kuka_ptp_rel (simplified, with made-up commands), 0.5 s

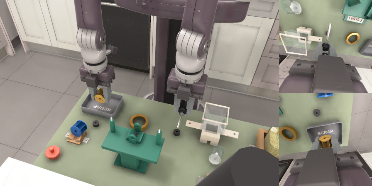R joints -3 32 54 89 1 6 2, 364 -173 54, -1 0 -100, -1 -100 0, 37. L joints -16 37 32 102 0 10 15, 381 98 101, -1 0 -100, -1 -100 0, 23. Torso joints 676. Base. Camera 902 146 647, -69 -24 -69, -32 95 -1

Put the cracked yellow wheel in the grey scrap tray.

R: PTP_REL {A1 -0.11, A2 5.54, A3 0.52, A4 -4.17, A5 0.35, A6 -1.90, A7 -0.24}
R: GRIP(27.5)
L: GRIP(0.0)
